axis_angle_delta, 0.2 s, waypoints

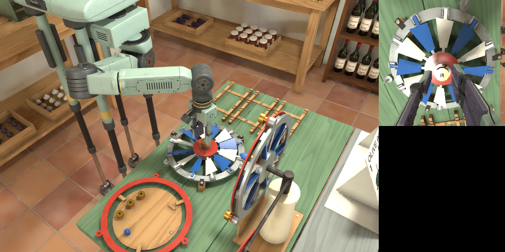R 621 -127 115, 0 0 -100, -97 25 0, 38. Base. Camera 1052 -776 907, -44 58 -69, 82 56 -5

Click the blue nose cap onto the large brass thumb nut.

position: -0.3 -4.3 2.0; rotation: -0.25 0.89 0.38 0.1
